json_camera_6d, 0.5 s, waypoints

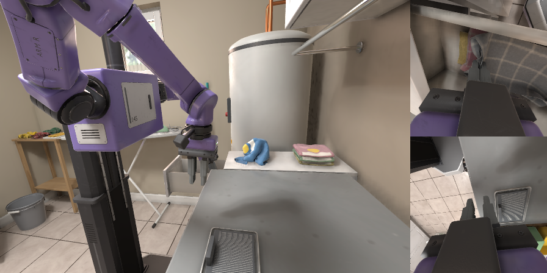R -19 116 512, -2 96 27, 97 8 -22, 21. L 55 199 1018, 39 91 16, -89 32 31, 5. Base. Camera 1222, -6 -97 -25
{"right": {"position": [-0.019, 0.116, 0.512], "rotation": [0.230, -0.256, 0.939, 0.973, 0.083, -0.215], "gripper": 0.021}, "left": {"position": [0.055, 0.199, 1.018], "rotation": [-0.232, 0.268, -0.935, -0.892, 0.325, 0.314], "gripper": 0.005}, "base": [0.000, 0.000, 0.000]}

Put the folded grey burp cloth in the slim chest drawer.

{"right": {"position": [-0.019, 0.117, 0.513], "rotation": [0.229, -0.260, 0.938, 0.973, 0.077, -0.216], "gripper": 0.021}, "left": {"position": [0.065, 0.213, 1.019], "rotation": [-0.226, 0.260, -0.939, -0.846, 0.426, 0.321], "gripper": 0.000}, "base": [0.000, 0.000, -0.001]}
